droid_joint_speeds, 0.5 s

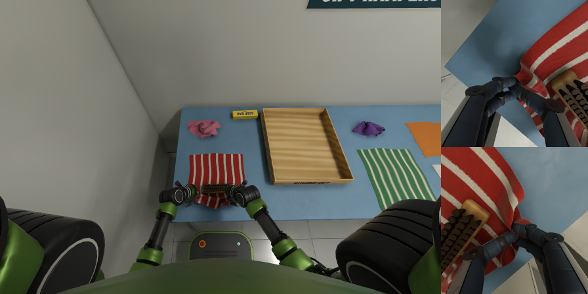R joints -28 -19 96 17 -42 151, 331 -65 42, -3 -4 -100, -67 -74 5, 0, tips 0 -5 142, 12 6 144, -12 6 144. L joints -8 -23 99 30 -48 128, 329 149 42, -3 3 -100, 70 -71 -5, 0, tips 0 3 141, 12 -6 145, -12 -2 143. Torso joints 810. Base. Head 0 60. Camera 98 0 998, 50 0 -87, 0 -100 0

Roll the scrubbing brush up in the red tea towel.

[0.11, -0.02, 0.12, 0.05, -0.13, -0.10, 1.00, 0.000, 0.000, 0.000, 0.000, 0.000, 0.000, 0.000, 0.000, 0.000, 0.11, 0.02, 0.09, 0.01, -0.15, -0.05, 1.00, 0.000, 0.000, 0.000, 0.000, 0.000, 0.000, 0.000, 0.000, 0.000, 0.000, 0.000, 0.000, 0.000, 0.00, 0.00]
